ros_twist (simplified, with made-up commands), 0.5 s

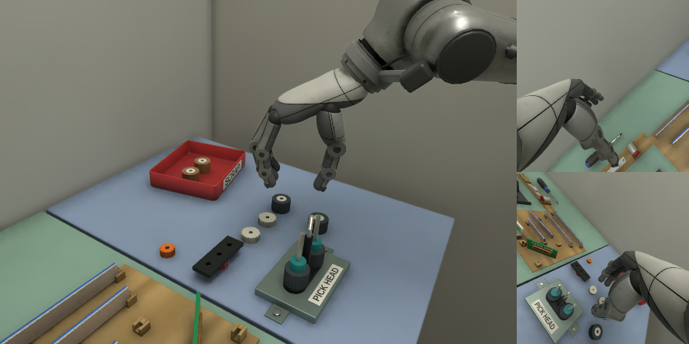R 559 -296 971, 0 1 -100, 86 52 0, 47, tips 13 19 135, 25 83 135, 7 82 136, -11 83 131. L 649 183 1101, 0 0 -100, -100 0 0, 104, tips 9 10 133, 25 -112 135, 6 -113 135, -11 -113 131. Base. Camera 302 77 1220, 58 -67 -48, -74 -67 5

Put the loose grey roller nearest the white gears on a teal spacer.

right_twist: {linear: {x: 0.127, y: -0.126, z: -0.101}, angular: {x: 0.00, y: 0.00, z: -0.22}}
right_gripper: {position: 0.047}
right_thumb: {thumb_x: 0.000, thumb_y: 0.000, thumb_z: 0.000}
right_index: {index_x: 0.000, index_y: 0.000, index_z: 0.000}
right_middle: {middle_x: 0.000, middle_y: 0.000, middle_z: 0.000}
right_ring: {ring_x: 0.000, ring_y: 0.000, ring_z: 0.000}
left_twist: {linear: {x: 0.001, y: -0.001, z: 0.000}, angular: {x: 0.00, y: 0.00, z: 0.00}}
left_gripper: {position: 0.104}
left_thumb: {thumb_x: 0.000, thumb_y: 0.000, thumb_z: 0.000}
left_index: {index_x: 0.000, index_y: 0.000, index_z: 0.000}
left_middle: {middle_x: 0.000, middle_y: 0.000, middle_z: 0.000}
left_ring: {ring_x: 0.000, ring_y: 0.000, ring_z: 0.000}
cmd_vel: {linear: {x: 0.000, y: 0.000}, angular: {z: 0.000}}
